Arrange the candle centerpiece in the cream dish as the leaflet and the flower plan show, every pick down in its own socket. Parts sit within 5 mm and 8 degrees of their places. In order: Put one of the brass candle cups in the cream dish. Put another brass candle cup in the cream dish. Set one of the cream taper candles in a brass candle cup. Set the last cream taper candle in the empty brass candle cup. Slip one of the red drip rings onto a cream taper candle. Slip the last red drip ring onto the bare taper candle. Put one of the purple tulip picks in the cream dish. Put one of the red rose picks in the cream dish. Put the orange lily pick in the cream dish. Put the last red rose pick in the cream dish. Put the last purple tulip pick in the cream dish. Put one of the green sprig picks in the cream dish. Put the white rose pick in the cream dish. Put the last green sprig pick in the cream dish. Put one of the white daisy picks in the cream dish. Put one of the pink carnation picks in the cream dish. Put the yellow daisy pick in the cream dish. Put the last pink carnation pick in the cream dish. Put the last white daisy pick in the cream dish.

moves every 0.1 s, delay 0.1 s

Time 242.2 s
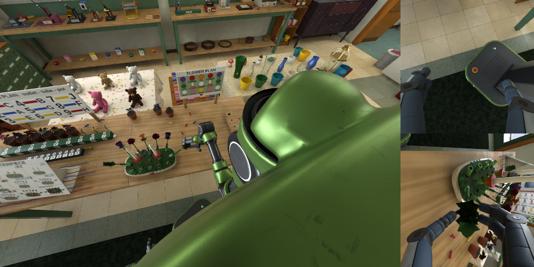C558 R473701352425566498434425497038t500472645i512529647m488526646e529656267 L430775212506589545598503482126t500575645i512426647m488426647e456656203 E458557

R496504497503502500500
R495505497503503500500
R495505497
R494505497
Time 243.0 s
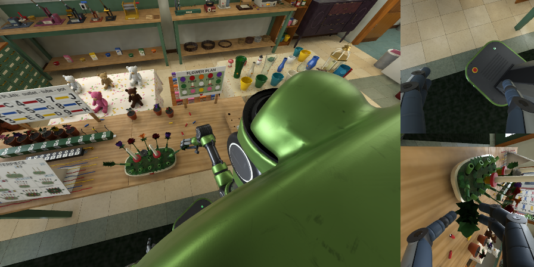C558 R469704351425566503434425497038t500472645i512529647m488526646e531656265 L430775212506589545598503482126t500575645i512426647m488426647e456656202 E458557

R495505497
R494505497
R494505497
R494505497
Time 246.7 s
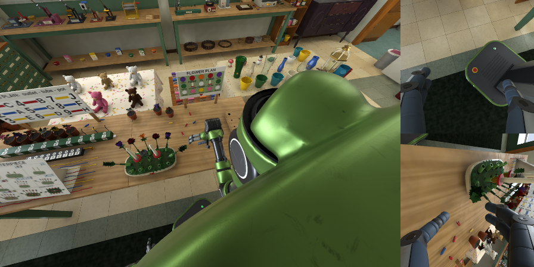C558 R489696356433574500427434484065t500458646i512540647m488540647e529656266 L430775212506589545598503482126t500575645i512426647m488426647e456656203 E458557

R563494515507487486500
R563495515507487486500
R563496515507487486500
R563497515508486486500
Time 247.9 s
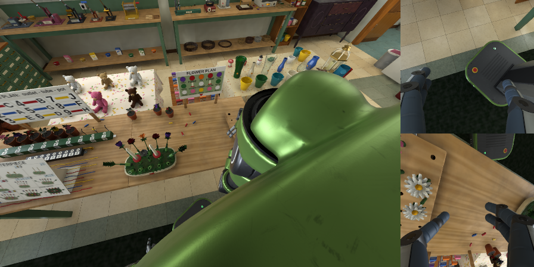C558 R555692373474597500427480435065t500458646i512540647m488540647e530656278 L430775212506589545598503482126t500575645i512426647m488426647e456656202 E458557

R553521512507488487500
R539525509506490489500
R525525504505493492500
R511518501503496495500
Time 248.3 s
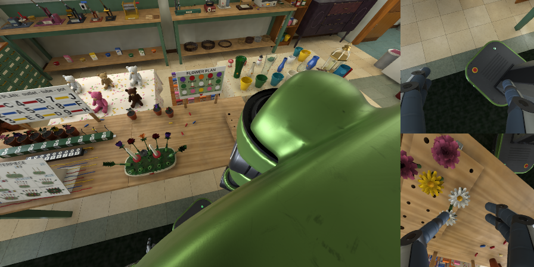C558 R574700377489599505436496424065t500458646i512540647m488540647e532656281 L430775212506589545598503482126t500575645i512426647m488426647e455656202 E458557

R504509499
hold
hold
R500509498
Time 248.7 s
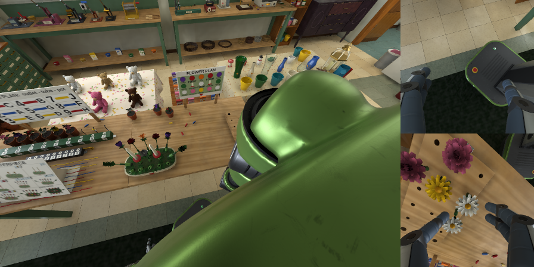C558 R576703378491599506437500422065t500458646i512540647m488540647e532656280 L430775212506589545598503482126t500575645i512426647m488426647e455656202 E458557

R500517498501499500500
R500523498
R500523498
R500516498
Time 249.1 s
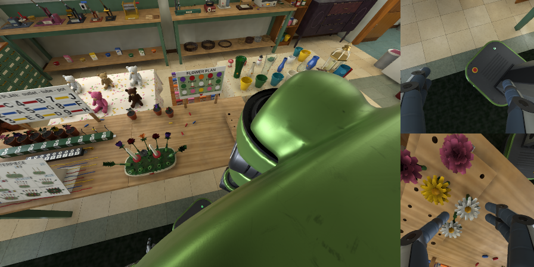C558 R576707378491599507438500422065t500458646i512540647m488540647e531656280 L430775212506589545598503482126t500575645i512426647m488426647e455656202 E458557

hold
hold
hold
hold
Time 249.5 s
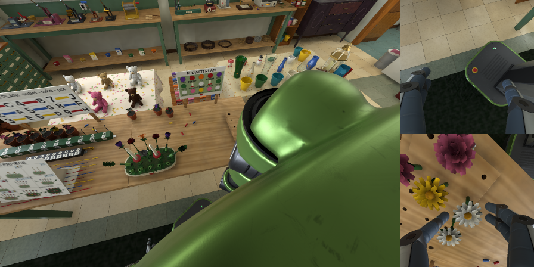C558 R576711378491599507438500421065t500458646i512540647m488540647e531656279 L430775212506589545598503482126t500575645i512426647m488426647e456656202 E458557

Rt500505500i500495500m500495500
hold
Rt500505500i500495500m500495500
Rt500505500i500495500m500495500
Rt500505500i500495500m500495500
Rt500505500i500495500m500495500
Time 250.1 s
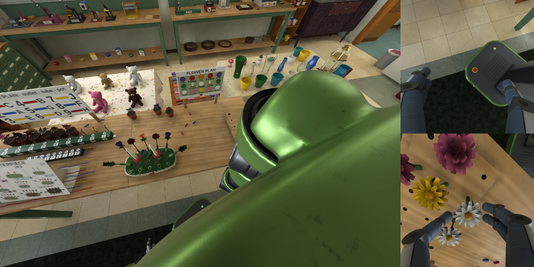C558 R576711378492599507438500421053t500465646i512534647m488534647e531656279 L430775212506589545598503482126t500575645i512426647m488426647e455656202 E458557

Rt500502500i500495500m500499500
Rt500500499i500499500
Rt500504499i500498499m500497499
Rt500507499i500496499m500495499
R500494498
R500483498
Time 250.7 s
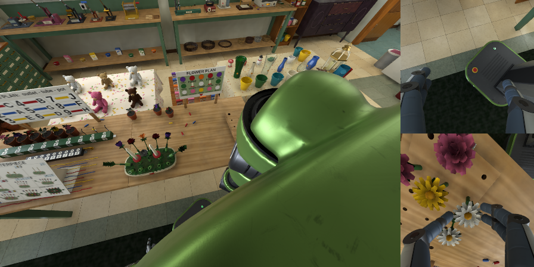C558 R576711378491599507438500421048t500467645i512532647m488533646e531656279 L430775212506589545598503482126t500575645i512426647m488426647e455656202 E458557

R499472497
R497465497500499500500
R488463494500497498500
R473464489499493496500
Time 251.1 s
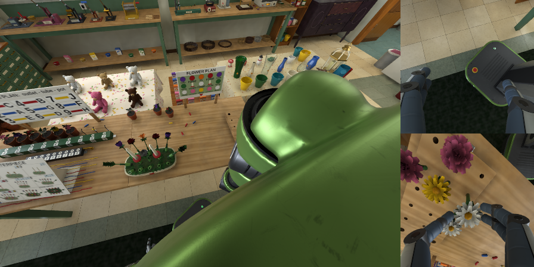C558 R576704378492599507438501421048t500467645i512532647m488533646e531656279 L430775212506589545598503482126t500575645i512426647m488426647e455656202 E458557

R457469484499489495500
R445476480499486494500
R439483478499486493500
R436488476499486493500
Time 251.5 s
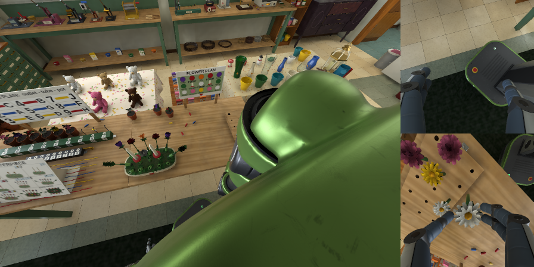C558 R564692374497600506447503415048t500467645i512532647m488533646e528656273 L430775212506589545598503482126t500575645i512426647m488426647e455656202 E458557

R436492475500486494500
R436495475500485495500
R436497474500485495500
R436498473499485495500
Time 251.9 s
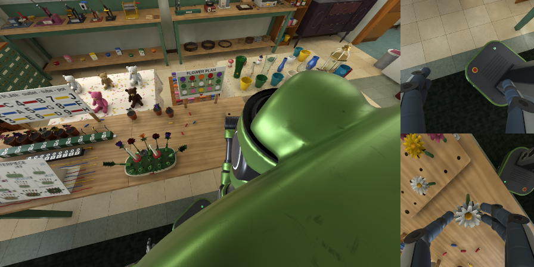C558 R542689366505600505463507407048t500467645i512532647m488533646e527656260 L430775212506589545598503482126t500575645i512426647m488426647e456656203 E458557

R436498473499484495500
R436498473500484496500
R436499472500484496500
R436500471500484496500
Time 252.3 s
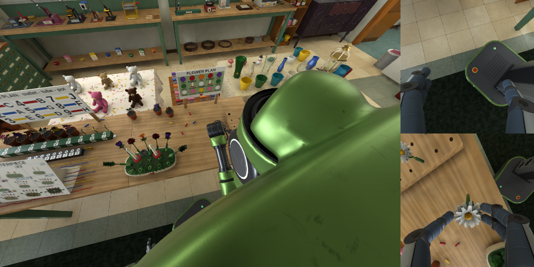C558 R520687358510599506481508402048t500467645i512532647m488533646e533654253 L430775212506589545598503482126t500575645i512426647m488426647e456656203 E458557

R435500471500484496500
R436500470500485497500
R436500469501485497500
R436500468501485497500
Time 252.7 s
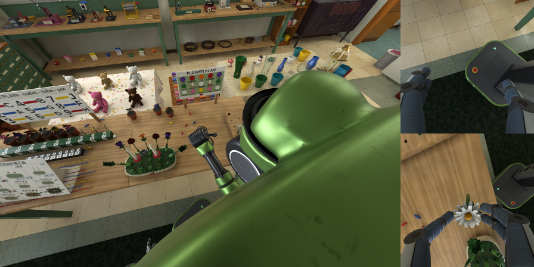C558 R499687349515598509500510400048t500467645i512532647m488533646e540654255 L430775212506589545598503482126t500575645i512426647m488426647e456656203 E458557

R436501467502484497500
R437501466502484497500
R437501466502484497500
R437500466502484496500
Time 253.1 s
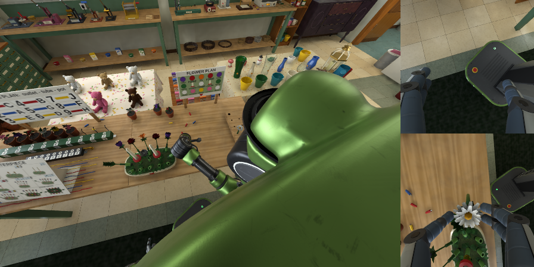C558 R478687339517597515519512403048t500467645i512532647m488533646e541655263 L430775212506589545598503482126t500575645i512426647m488426647e456656203 E458557

R437500466502484496500
R437500466503484496500
R437500466503484497500
R437499467503484496500
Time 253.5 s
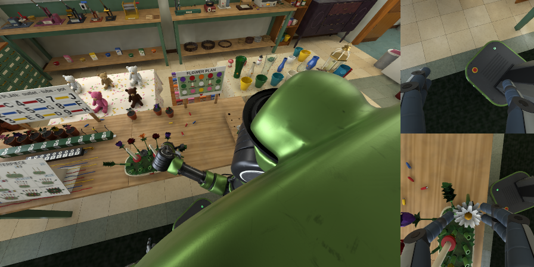C558 R457686328518596522538514408048t500467645i512532647m488533646e533656271 L430775212506589545598503482126t500575645i512426647m488426647e456656203 E458557

R438499467503484496500
R438498467503484496500
R438498467503484496500
R438498467502484496500
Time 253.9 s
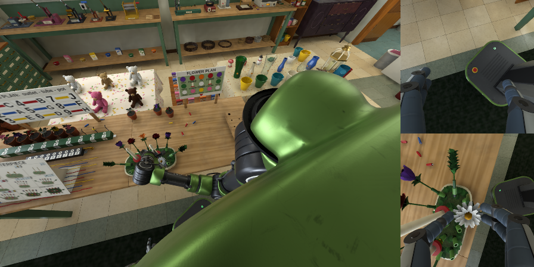C558 R433686316518593530557515419048t500467645i512532647m488533646e514655273 L431775212506589545598503482126t500575645i512426647m488426647e456656203 E458557

R439499467502484496500
R439499467503484496500
R439500468503485496500
R438501469503485496500
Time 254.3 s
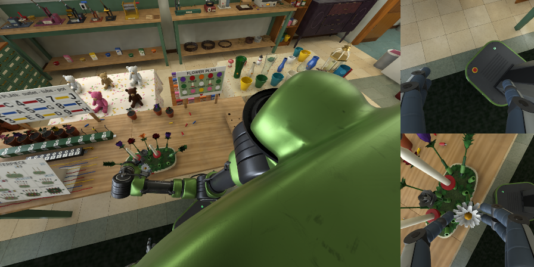C558 R414685307517592536570514430048t500467645i512532647m488533646e502653272 L431775212506589545598503482126t500575645i512426647m488426647e456656203 E458557

R438503470503484496500
R437506472503484496500
R438512476503484496500
R440519482503484496500
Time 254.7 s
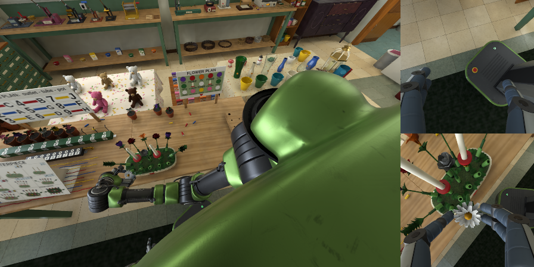C558 R393686298516589543583512445048t500467645i512532647m488533646e485646268 L431775212506589545598503482126t500575645i512426647m488426647e457656203 E458557

R450525490502486497500
R465528499501489498500
R481524503500493499500
R493515504500496500500 L501501498
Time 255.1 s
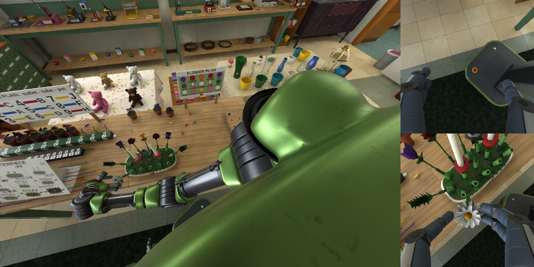C558 R375693294513587548591509460048t500467645i512532647m488533646e470636266 L431776213506589545598503482126t500575645i512426647m488426647e457656203 E458557

R498507502
hold
hold
hold
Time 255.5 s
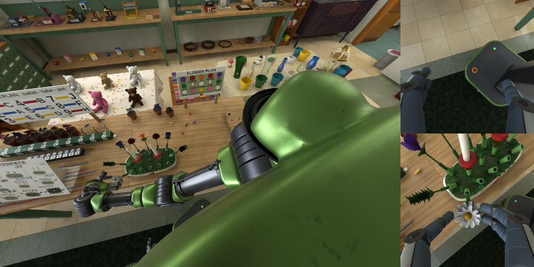C558 R373696295511587549592509463048t500467645i512532647m488533646e468634266 L431775212506589545598503482126t500575645i512426647m488426647e457656203 E458557

hold
hold
R500502498
R500502499
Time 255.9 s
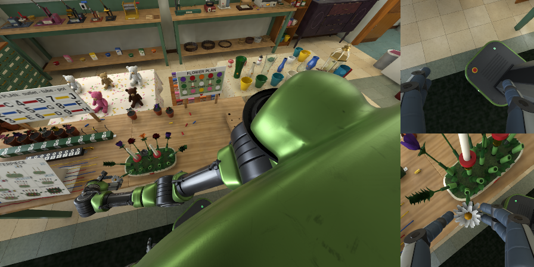C558 R373696295511587549592509463048t500467645i512532647m488533646e468634266 L431775213506589545598503482126t500575645i512426647m488426647e457656203 E458557

hold
R499501498
R499501498
hold
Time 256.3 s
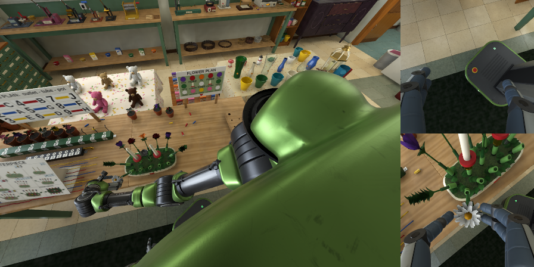C558 R373697295511587548592509463048t500467645i512532647m488533646e468634266 L431775213506589545598503482126t500575645i512426647m488426647e457656203 E458557

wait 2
R500502500501500500500
R501504501502499500500
R501505501
R501506501502499501500
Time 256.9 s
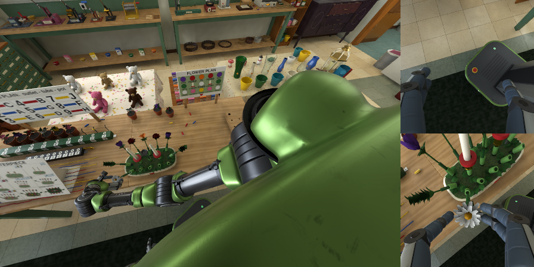C558 R373697295511586549592510463048t500467645i512532647m488533646e468634266 L431775213506589545598503482126t500575645i512426647m488426647e457656203 E458557

R501506502
R501507502
R501507503
R501507502
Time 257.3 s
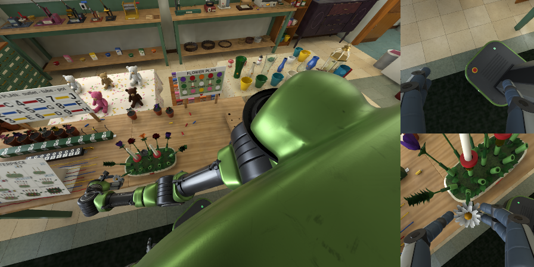C558 R373699297509586551593511464048t500467645i512532647m488533646e468635267 L431775213506589545598503482126t500575645i512426647m488426647e457656203 E458557

R501506502
R501506502
R501507502
R501507503
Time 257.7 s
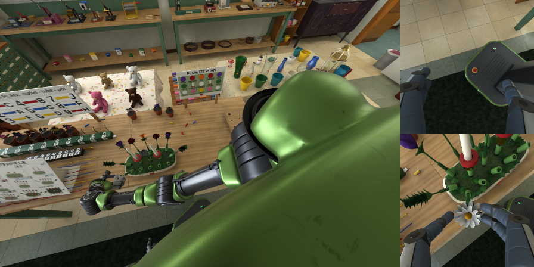C558 R374701298510586551593511464048t500467645i512532647m488533646e468635267 L431775213506589545598503482126t500575645i512426647m488426647e457656203 E458557

R501507503
R501506503
R501506502
R501506502
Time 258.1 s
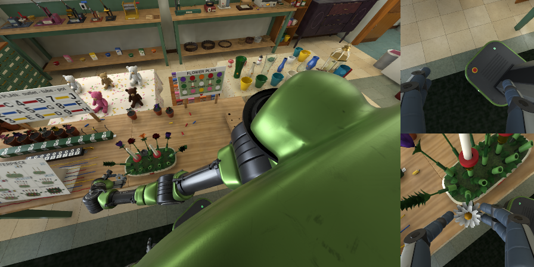C558 R374703299510586551593511464048t500467645i512532647m488533646e468635268 L431775213506589545598503482126t500575645i512426647m488426647e457656203 E458557

R501507502
R501507503
hold
R500503501
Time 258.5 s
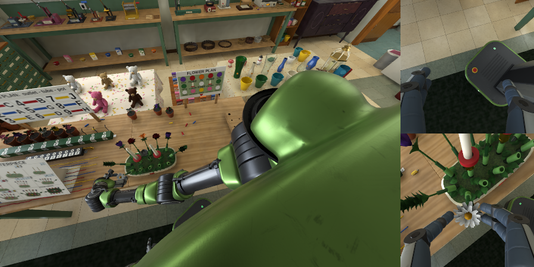C558 R374705301510586551593511464048t500467645i512532647m488533646e468635268 L431775213506589545598503482126t500575645i512426647m488426647e457656203 E458557

R500502499
hold
hold
hold
hold
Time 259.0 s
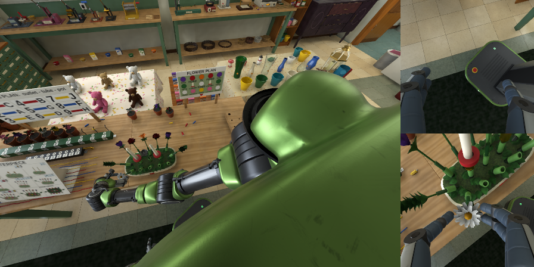C558 R375706301510586551593511464048t500467645i512532647m488533646e468635268 L431775212506589545598503482126t500575645i512426647m488426647e457656203 E458557

Rt500503500i500498500m500498500
Rt500501500i500499500m500499500
Rt500499500i500502500m500502500
Rt500497500i500503500m500503500
Rt500496500i500504500m500504500
Rt500492500i500508500m500508500
Rt500492500i500509500
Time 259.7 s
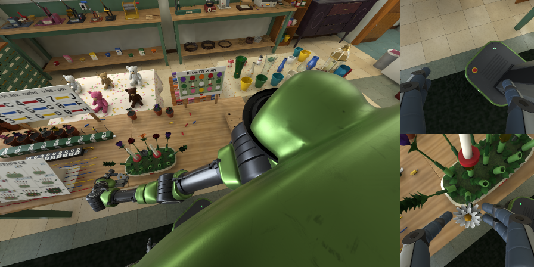C558 R375706301510586551593511464055t500464646i512535647m488536647e468635268 L431775212506589545598503482126t500575645i512426647m488426647e457656203 E458557

hold
Rm500503500
hold
R500495495t500499500
R499485489500501500500
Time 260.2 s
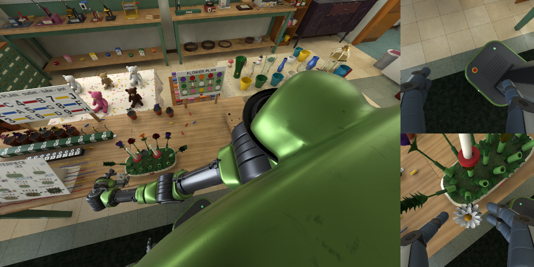C558 R375706301510586551593511464069t500457646i512543647m488542647e468635268 L431775212506589545598503482126t500575645i512426647m488426647e457656203 E458557

R507475486500504501500
R521469488499509502500
R538469496499514503500
R552474504498518503500
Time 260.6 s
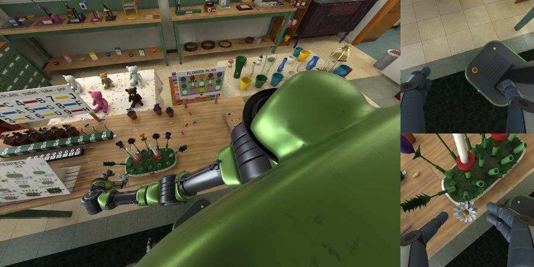C558 R377699298510586550591512460069t500456646i512543647m488543647e472638267 L431775213506589545598503482126t500575645i512426647m488426647e457656203 E458557

R560481513498519503500
R564487519498520503500
R564492522499520503500
R564494524499520503500
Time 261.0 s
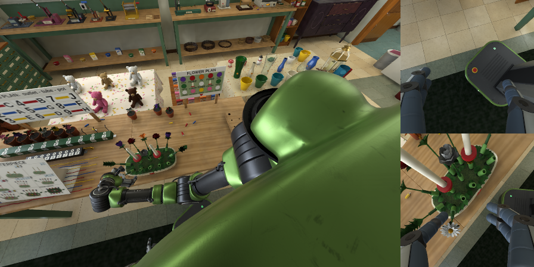C558 R398690302517588544578515440069t500456646i512543647m488543647e491649270 L431775213506589545598503482126t500575645i512426647m488426647e457656203 E458557

R564496526499519503500
R564498527499519503500
R565499527499519503500
R565499527499519503500
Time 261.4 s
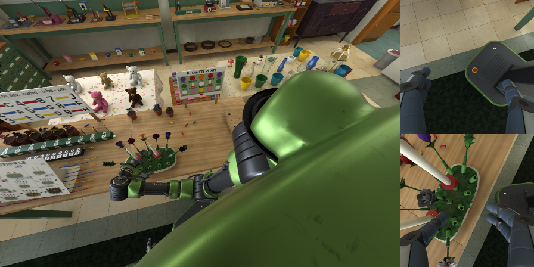C558 R418689310521590538564517425069t500456646i512543647m488543647e503653272 L431775212506589545598503482126t500575645i512426647m488426647e457656203 E458557

R564499526498519504500
R564500526498519504500
R564500526498519504500
R564499526499519503500
